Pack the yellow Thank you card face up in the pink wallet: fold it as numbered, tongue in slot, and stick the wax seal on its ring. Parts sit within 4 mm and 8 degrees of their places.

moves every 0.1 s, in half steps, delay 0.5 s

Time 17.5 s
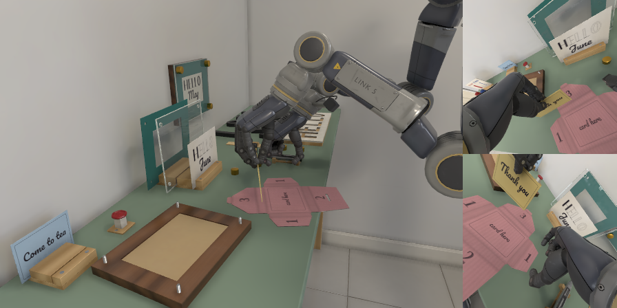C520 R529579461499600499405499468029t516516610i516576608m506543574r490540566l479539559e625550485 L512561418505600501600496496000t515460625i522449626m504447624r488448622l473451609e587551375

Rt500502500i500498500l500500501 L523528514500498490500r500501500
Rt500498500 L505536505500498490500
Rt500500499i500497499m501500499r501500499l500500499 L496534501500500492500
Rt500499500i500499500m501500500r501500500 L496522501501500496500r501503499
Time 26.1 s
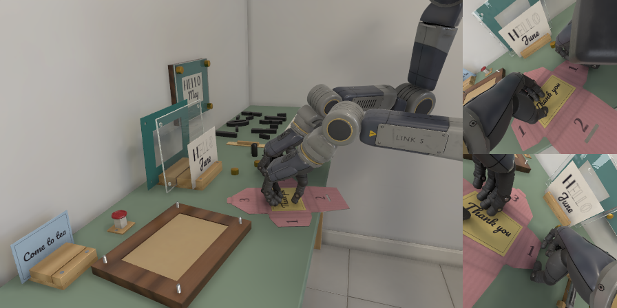C520 R525592458501600506400501503018t518523606i517570609m506543575r490540566l479539559e623550483 L524589422506599516590502456020t515471624i521436626m504437625r488434622l472433610e611548362

R500490482488498500500
R501492485488498500500e501500506 Lm500493503
R503496504
R502500520496500501500
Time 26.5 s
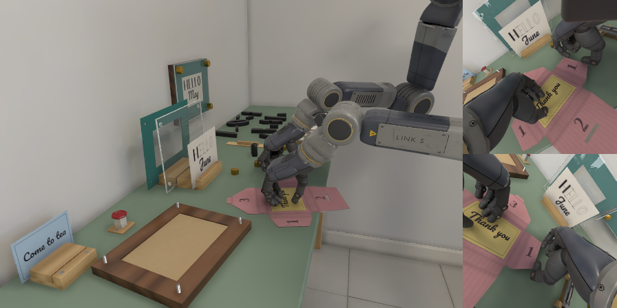C520 R525588456501600502400501503018t517524606i517571608m506543575r490540566l479539559e622550484 L524589422506599516590501456020t515471624i521436626m504437625r488434622l472433610e611548362

R502510528 Lm500493503
R502522528502500500500 Lm499492503
R500530520506500499500
R500530512
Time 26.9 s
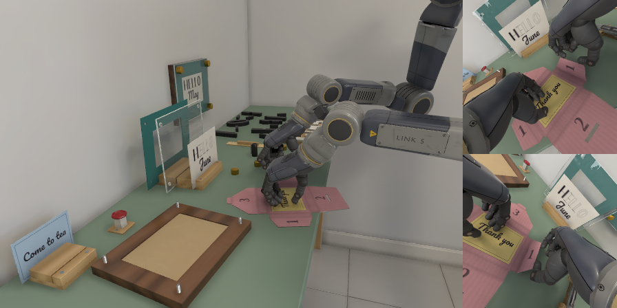C520 R525586453501600493400501502018t517524606i517570607m506543575r490540566l479539559e622550485 L524589422506599516590501456020t515471624i521436626m505437625r488434622l472433610e611548362

R501518506502500502500 Lm500492503
R502506502
hold
hold
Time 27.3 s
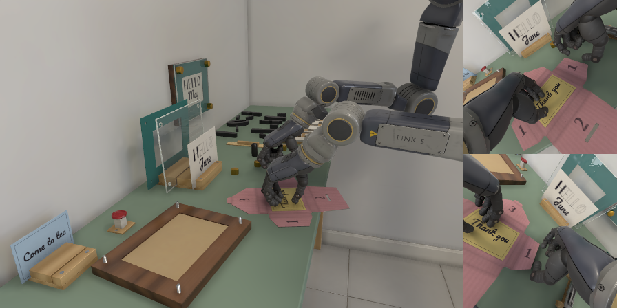C520 R525589458501600493400501502018t517524606i517571608m506543575r490540566l479539559e625550483 L524589422506599516590501456021t515471624i521436626m504436625r488434622l472433610e611548362

R499502496 Lm500492503
R498502492
R498494488
R499484486 Lm500491504
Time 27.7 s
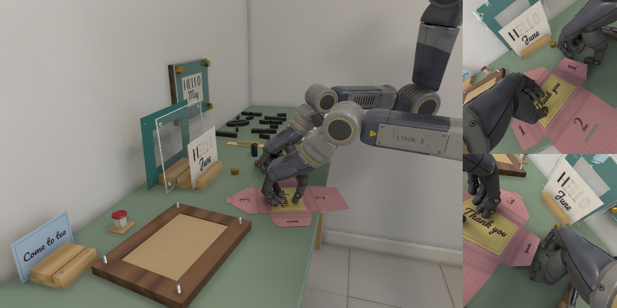C520 R525593459501600495400501502018t517524606i517571608m506543575r490540566l479539559e626550482 L525589422506599516590501456021t515471624i521436626m504436625r488434622l472433610e611548362

R501482484496498499500
R502484481492498500500
R500486480488500500500
R500490478486502501500
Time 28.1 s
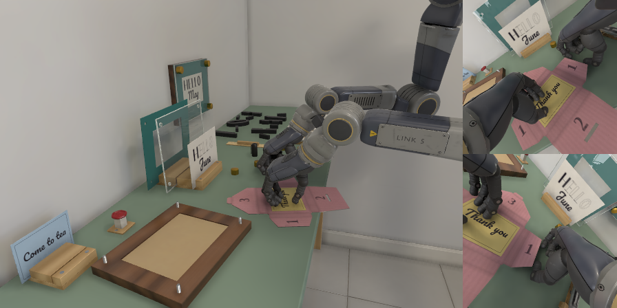C520 R525593458501600495400501502018t517524606i517571608m506543575r490540566l479539559e625550483 L525589422506599516590501456021t515471624i521436626m504436625r488434622l472433610e611548362

R500494480486500501500
R502496479486500501500 Lm500491504
R502498479484500499500
R500500480484500499500t501500500
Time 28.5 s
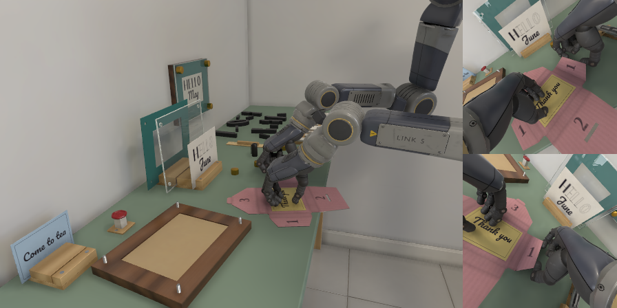C520 R525589455501600491400501501018t516524606i517571608m506543575r490540566l479539559e624550484 L525589422506599516590501456021t515471624i521436626m504436625r488434622l472433610e611548362

R500502480484500501500 L504510501m500490504
R500504480486500501500
R500506482488500500500
R501510485490500500500i500499500
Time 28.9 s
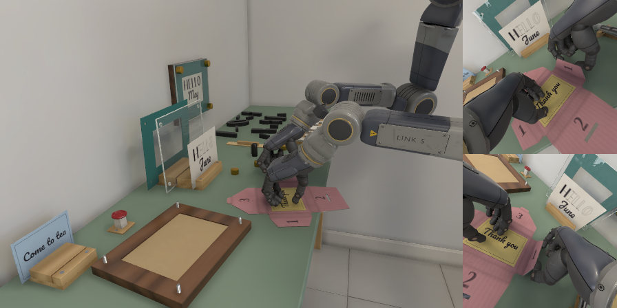C520 R525588450501598480400501502018t516524606i517571608m506543575r490540566l479539559e624550483 L525589422506599516590501456021t515471624i521436626m504436625r488434622l472433610e611548362

R502514487492500500500
R500516492494500499500 Lm499490504
R501516496
R502514502
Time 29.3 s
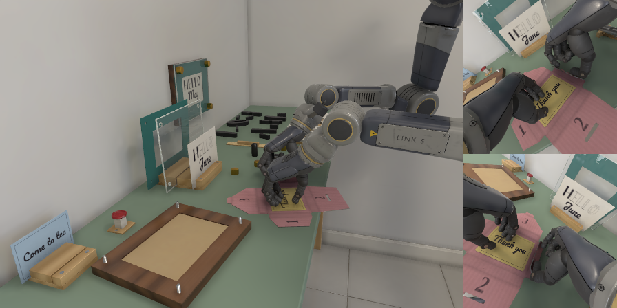C520 R524589444501595468400501501019t517523606i517571608m506543575r490540566l479539559e625550482 L525589422506599516590501456021t515471624i521436626m504436625r488434622l472433610e611548362

R501512506504500501500
R500508508506500501500
R500498510512500500500 Lm500489504
R501488516518500500500t499500500i500501501
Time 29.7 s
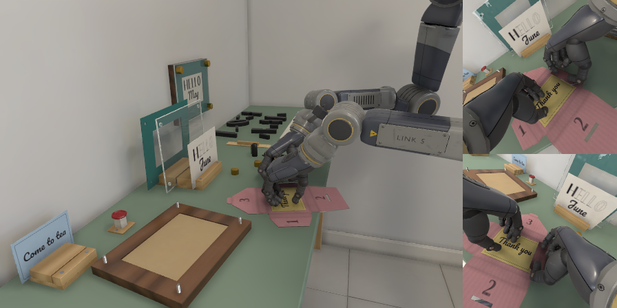C520 R524591442501593464400502501018t517523606i517570607m506543575r490540566l479539559e625551482 L525589422506599516590501456021t515471624i521436626m504436625r488434622l472433610e611548362

R500488520520500500500
R501496524520500500500
R500504522516500499500
R501512516510500500500
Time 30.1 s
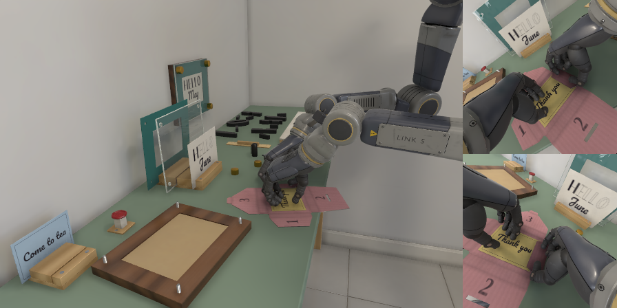C520 R525593444501594467400501501018t517523606i517569607m506543575r490540566l479539559e625551482 L525589422506599516590501456021t515471624i521436626m504436625r488434622l472433610e611548362

R501514506i500500499
R501510496498500500500
R500506490494500499500
R500502490492500500500
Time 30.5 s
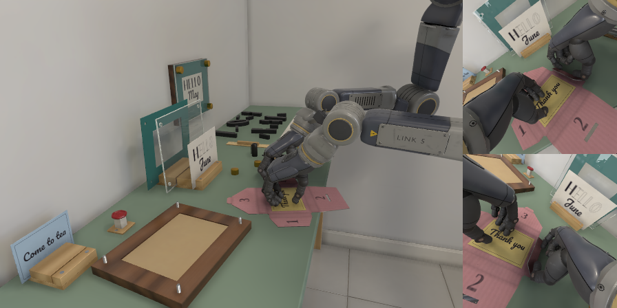C520 R525592449501598482400501501018t517523606i517570608m506543575r490540566l479539559e624550482 L525589422506599516590501456021t515471624i521436626m504435625r488434622l472433610e611548362

R500498492t501500500
R501494494 Lm500489505
R501492494498500500500
R501492494t503500501i500500501
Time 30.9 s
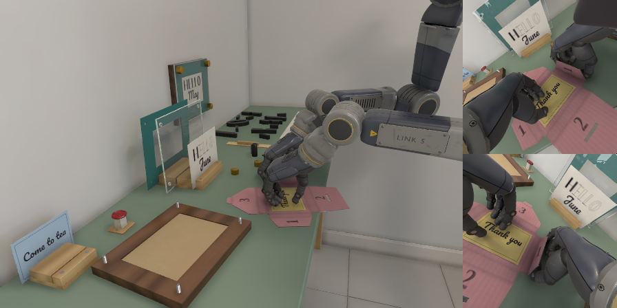C520 R525594449501598483400501501018t516524606i517570607m506543575r490540566l479539559e625550482 L525589422506599516590501456021t515471624i521436626m504435625r488434622l472433610e611548362

R500490492498500500500e496498509
R500490490496500501500
R500492488494500501500t502500500 Lm500488504
R501494485494500499500
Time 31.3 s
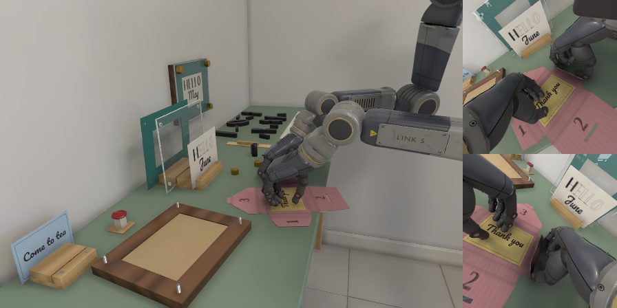C520 R525594449501598480400501501018t515524606i517570607m506543575r490540566l479539559e625550482 L525589422506599516590501456021t515471624i521436626m504436625r488434622l472433610e611548362

R501496484492498500500
R500500482492498500500
R502504481492500500500t499500500i500501500
R502508481492500500500
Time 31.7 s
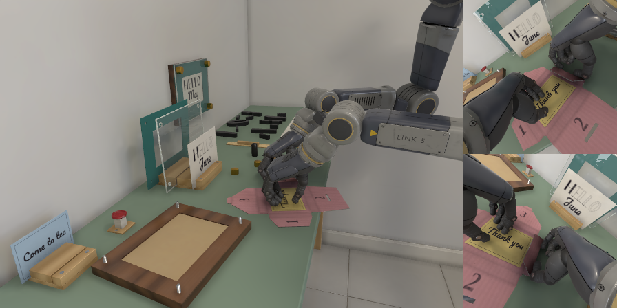C520 R524592448500598478400501502018t517523607i517570608m506543575r490540566l479539559e625550483 L525589422506599516590501456021t515471624i521436626m504436626r488434622l472433610e611548362

R503512483489500498500 Lm500488503
R501512485491500498500t499500500i500501502
R502514489494500499500t499500500
R501512494i499501502
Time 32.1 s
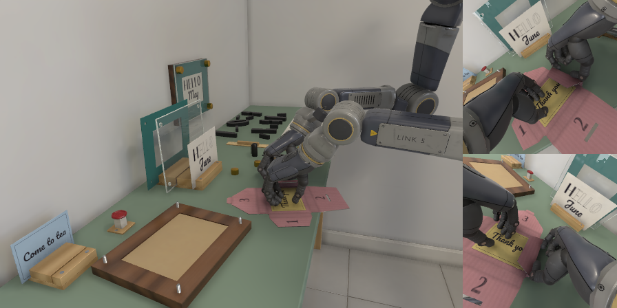C520 R524591445500596472400501502017t518524606i517569607m506543575r490540566l479539559e624550483 L525589422506599516590502456021t515471624i521436626m504435626r488434622l472433610e611548362

R501500504502500500500i499502501
R501488514510500498500
R501484526516500499500 L504504499m500489504
R500482529518500500500 L504496499499500496500
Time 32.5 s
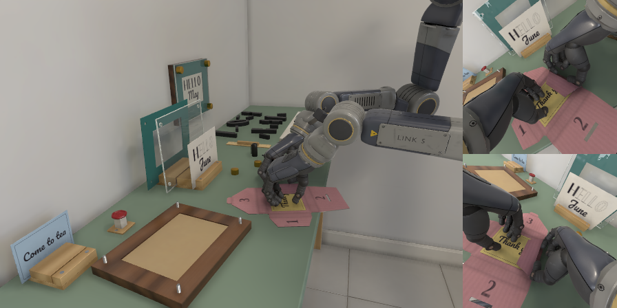C520 R524592442500594466400501502017t517524606i517570607m506543575r490540566l479539559e625550482 L525589422506599516590501456021t515471624i521436626m504435625r488434622l472433610e611548362

R500482522516500501500i500499500 L502484500
R502478512512498500500i500499499 L502474498500498498500t500505501i500495500m500489502r500495500l500495499
R507470507510498500500 L502476489496490501500t500505500m500500498
R513464505513496502500 L502484477492478502500t500504500m500506497l500496500
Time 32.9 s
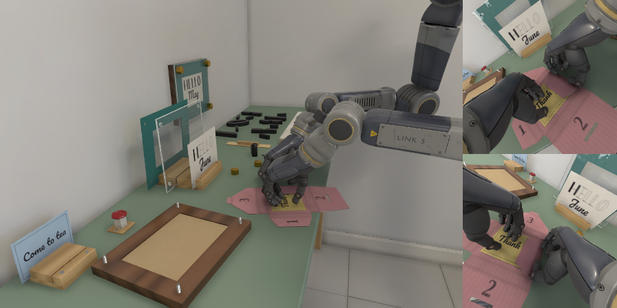C520 R524591443501595470400501502018t517524606i517571608m506543575r490540566l479539559e624550483 L525589422506599516590501456021t515471624i521436626m504434625r488434622l472433610e611548362

R525466493515490505500 L502488459484462501500i500498500m500508497
R535474483514486507500 L500486439478448502500
R542482475512482508500 L498480419480452504500
R545484471510480508500 L498480409486466503500
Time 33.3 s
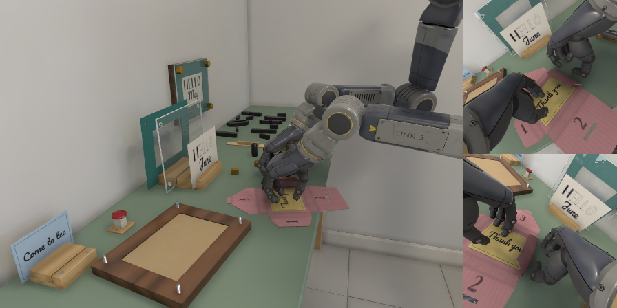C520 R524587448501598481400501501018t517524606i517570608m506543575r490540566l479539559e623550484 L525585421507599515591500458031t515474625i521433626m504422629r488432622l472430609e610548362

R545484469510480508500 L499486423492482502500
R543486469510482508500 L500492447
R534490477507486507500 L501496473
R524492487505490503500e530492457
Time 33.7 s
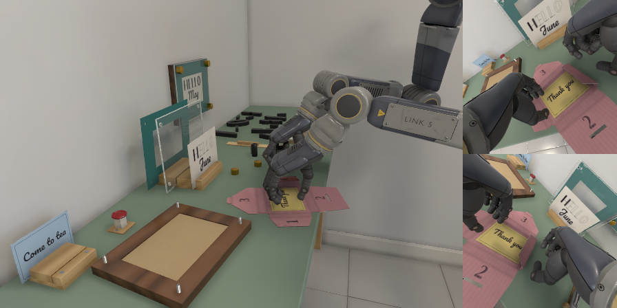C520 R530581447498600490400497493018t516524606i517570607m506543575r490540566l479539559e630551478 L524582410503600505599498487031t515476624i521430626m504430625r488429622l472427609e613547361

R511496496e514496477
R504500499e505498495
Re500500502
hold
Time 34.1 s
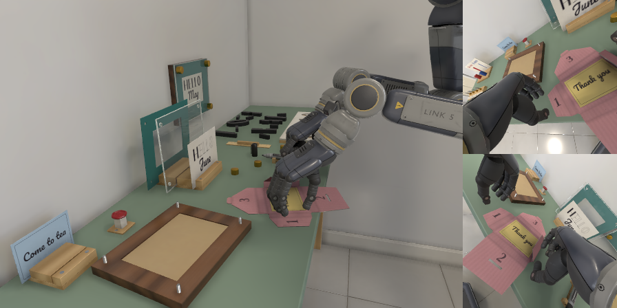C520 R539578440493600497403492479018t516524606i517570607m506543575r490540566l479539559e641551464 L524579396501600500600499499031t515476624i521430626m504430625r488429622l472427609e618545361

hold
hold
Lt500501500i500498500
Lt500509502i499490502m500509494r500505498l501501500
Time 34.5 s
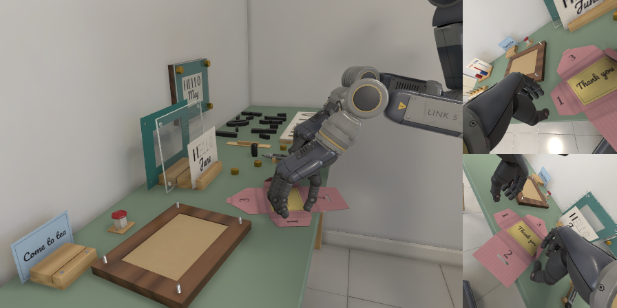C520 R541577439492600498403492476018t516524606i517570607m506543575r490540566l479539559e643550461 L524579395502600500600498498031t515476624i521430626m504430625r488429622l472427609e618545361

Lt500521502i497477502m501522478r501522485l503514495
Lt500529499i495472498m501522463r502528467l507531479
Lt500526497i495477496m501515460r502522454l506530462
Li498488496m500505476r501507465l504515462
Li498492497m501502492r500501481l500502477
Lm501500495r500500494l500500491
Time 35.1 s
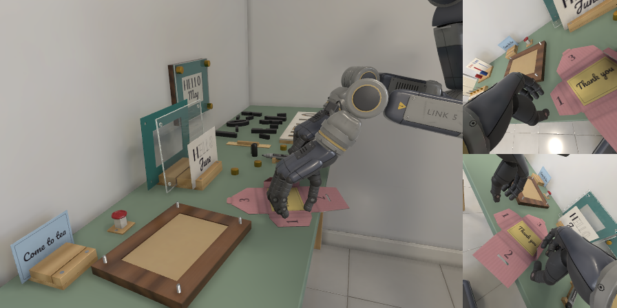C520 R541577439492600498403492476018t516524606i517570607m506543575r490540566l479539559e643550461 L524579395502600500600498498038t515482626i521423627m504437621r488433620l473429609e618545361

Li499496499r500500498
Rt501500500i500500501 Lm500500497r500500498l500500498
Rt516508503i499511506m500500507r500500502
Rt538526500i500533509m498514534r499501521l500499507 Ll500500498
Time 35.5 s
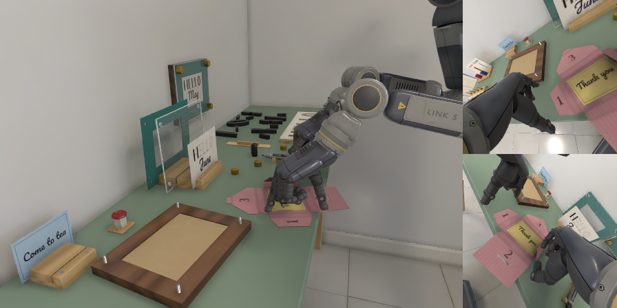C520 R541577439492600498403492476018t516524606i517570607m506543575r490540566l479539559e643550461 L524579395502600500600498498069t515511623i516398625m505456578r490460571l479461568e618545361

Rt546544488i505557498m497559550r495531550l496509531
Rt532556474i507553487m498602521r493584541l486546543 Ll501500498
Rt503555467i509535482m500588493r493600506l480575522
Rt489537477i506513490m501545480r497565485l484568496
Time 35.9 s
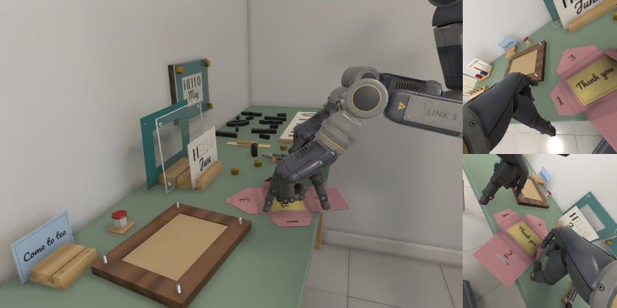C520 R541577439492600498403492476018t521525608i516573610m506543577r490540566l479539559e643550461 L524579395502600500600498498071t515512623i515395624m506457574r490460566l478461562e618545361

Rt495516486i504504496m501510492l491536483
Rt496502500i502496504m501490507r501499500l499511491
Rt495491511i502490509m500441519r502467516l502493505
Rt486484518i502478517m501401490r505417505l510452515
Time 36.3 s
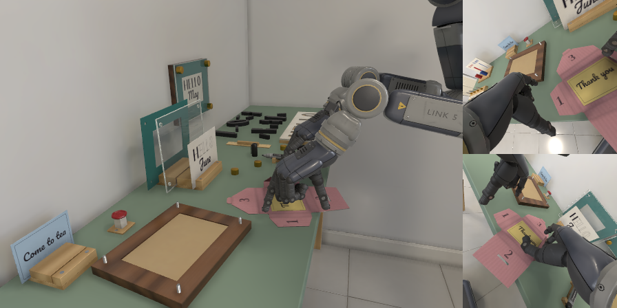C520 R541577439492600498403492476038t570576592i522633606m503625623r484598621l469565603e643550461 L524579395502600500600498498071t515512623i515394624m506457574r490460566l479461560e618545361

Rt478481516i502476516m501413448r507407462l517422489
Rt478485510m503457444r505441438l516435459
Rt487492504i500490505r502484453l513472456
Rt495498499m500499492
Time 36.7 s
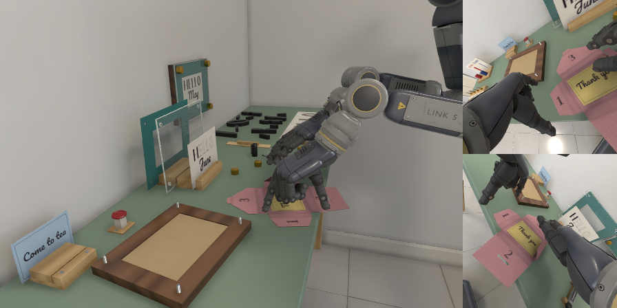C520 R541577439492600498403492476017t559599579i527636604m504626621r483629611l459617591e643550461 L524579395502600500600498498071t515512623i515394624m506457574r490460566l479461560e618545361

Rt499498500m500501494r500501496
Rt500499500l500500498 Lt500497501i500503501
R503508493t500498500l500500498 L502500500t500487502i500514502
R503522483t499499500 L502502500t500485501i500517499
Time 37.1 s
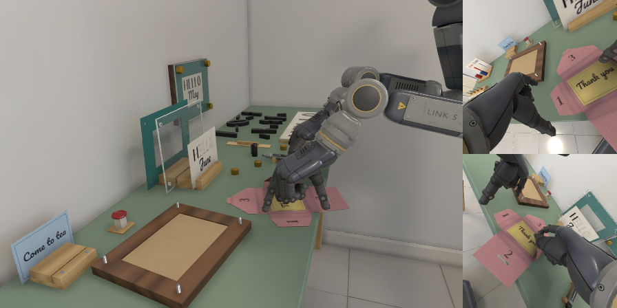C520 R541577439492600498403492476000t534580595i529612620m506539570r490537562l478536564e643550461 L524579395502600500600498498071t515512623i515394624m506457574r490460566l479461560e618545361

R504538477l500500498 L502508500498500500500t500488498i500513495
R502550477500500502500 L502512500496500501500t500492494i500511485
R501548485l500501498 L502512502496500501500t500491488i501511485
R503534493t501500500 L502514500496500501500t501490484i502510489
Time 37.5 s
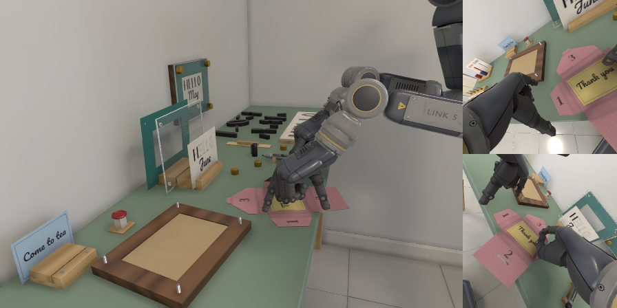C520 R541577439492600498403492476000t533579595i529610621m506540564r490538559l478537558e643550461 L524579395502600500600498498069t515510624i515397624m506457574r490460566l479461560e618545361

R502524500 L502514500494500501500t501489488i501509496
R502520500 L502514500494500499500t501489494i500503499
R502518500 L502512500t499498500i500502500
R502516500 L502512502498500500500t500495499i501508498m500500498r500499498l500500498
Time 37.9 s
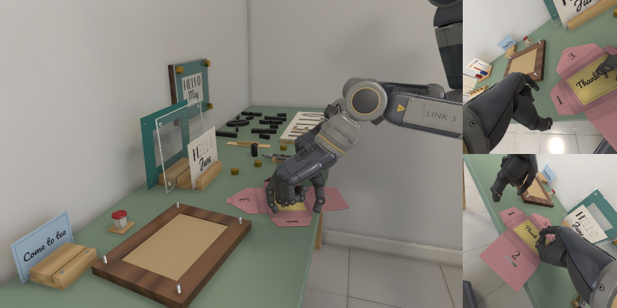C520 R541588435492600498403491476000t532578595i529610621m506540564r490538559l478537555e645549459 L524582395501600498600499498037t515491619i515421612m506457574r490460566l479461560e618545360

R502512502 L502510502t500498499i500502500m500499500r500499500l500500499
L500510500498500500500m500500501r500500501
L500510500t501499500m500500501l500500501
R502508500 L500508500
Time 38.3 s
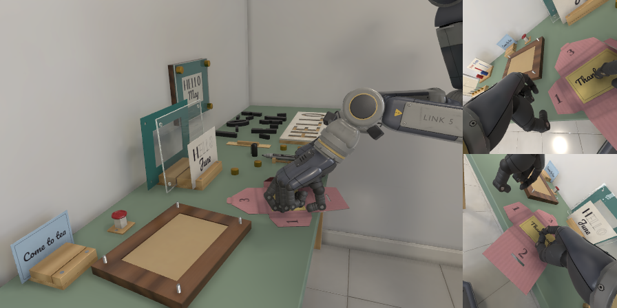C520 R541592434491600498403491476000t533578595i529610621m506540564r490538558l478538555e646549458 L524585395502600494600498498022t516479607i517428608m506457574r490460566l479461560e618545360

Ri499498501 L500508500
L500508500
L500508500
Ri500497501 L500508500
